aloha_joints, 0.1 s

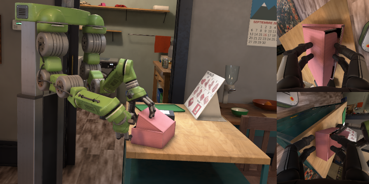R joints 27 -4 82 13 124 -160 -38, 475 -196 942, -8 85 -53, -4 53 85, 44, tips 18 -30 147, 18 30 147, -18 29 146, -18 -30 146. L joints -39 -11 65 71 29 -129 79, 501 -52 966, 45 0 -89, -89 0 -45, 56, tips 18 37 146, 18 -35 146, -18 -35 147, -18 37 146. Torso joints 695. Base. Camera 976 -1470 1364, -34 92 -18, 93 35 6
[-0.682, -0.198, 1.142, 1.232, 0.514, -2.254, 1.376, 0.45, 0.018, 0.037, 0.146, 0.018, -0.035, 0.146, -0.018, -0.035, 0.147, -0.018, 0.037, 0.146, 0.470, -0.077, 1.425, 0.223, 2.165, -2.788, -0.660, 0.35, 0.018, -0.030, 0.147, 0.018, 0.030, 0.147, -0.018, 0.029, 0.146, -0.018, -0.030, 0.146, 0.695, 0.000, 0.000, 0.000]

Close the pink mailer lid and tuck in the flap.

[-0.686, -0.212, 1.126, 1.244, 0.496, -2.227, 1.367, 0.44, 0.018, 0.037, 0.146, 0.018, -0.034, 0.146, -0.018, -0.033, 0.146, -0.018, 0.036, 0.147, 0.469, -0.072, 1.419, 0.224, 2.162, -2.786, -0.662, 0.34, 0.018, -0.030, 0.146, 0.018, 0.030, 0.147, -0.018, 0.030, 0.146, -0.018, -0.030, 0.147, 0.695, 0.000, 0.000, 0.000]
